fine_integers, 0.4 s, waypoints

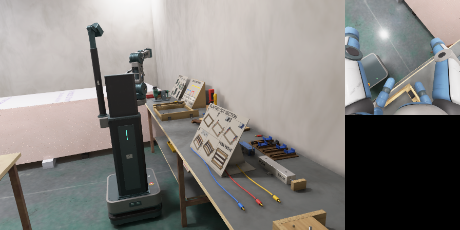R 428 -161 351, 34 32 -89, 26 -94 -24, 158, tips 0 -119 142, 93 0 158, 0 58 157, -41 0 158. Base. Camera -2089 36 597, 95 -21 -25, -23 -97 -7
42843,-16051,35064,-27839,-3020,-5513,15763,0,-11864,14229,9323,0,15757,0,5799,15749,-4081,0,15761,0,0,0

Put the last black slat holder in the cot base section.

42773,-16072,35080,-27835,-3024,-5529,15736,0,-11865,14255,9309,0,15763,0,5794,15742,-4150,0,15776,-3878,18,-100
